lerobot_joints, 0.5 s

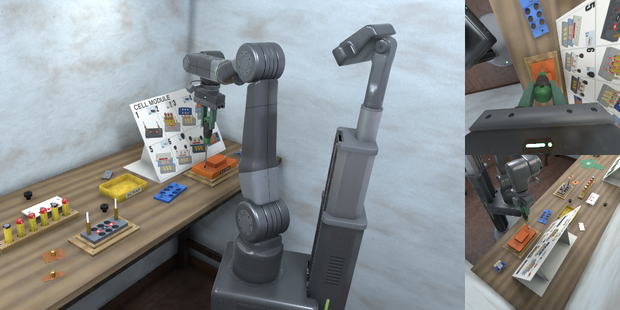R joints 48 19 77 0 84 75, 312 -372 1037, 0 0 -100, 84 -54 0, 31. Torso joints 342. Base. Camera 15 1059 1587, 12 -90 -41, -98 -17 8
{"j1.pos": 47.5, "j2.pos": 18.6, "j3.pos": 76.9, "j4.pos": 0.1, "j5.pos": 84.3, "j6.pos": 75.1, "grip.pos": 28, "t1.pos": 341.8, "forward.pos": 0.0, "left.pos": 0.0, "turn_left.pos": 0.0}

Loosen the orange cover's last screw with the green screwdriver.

{"j1.pos": 47.3, "j2.pos": 18.7, "j3.pos": 77.4, "j4.pos": -0.2, "j5.pos": 83.7, "j6.pos": 13.1, "grip.pos": 20, "t1.pos": 341.5, "forward.pos": -0.1, "left.pos": 0.0, "turn_left.pos": 0.0}
